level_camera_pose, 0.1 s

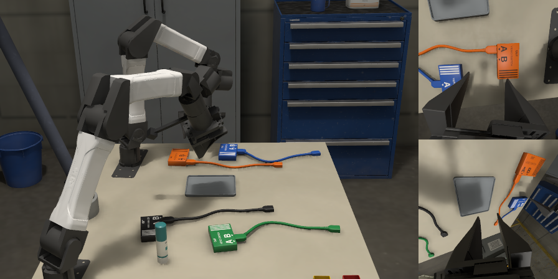R -45 636 1373, 28 86 43, -31 -34 89, 36. L -54 686 1589, -6 95 -31, -94 5 33, 75. Camera 756, -1 40 92, 100 2 0
R489659593528586543469466589036 L486671647494595469406505533075

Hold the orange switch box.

R491665604533586540488462592036 L480671653495593463402503520074
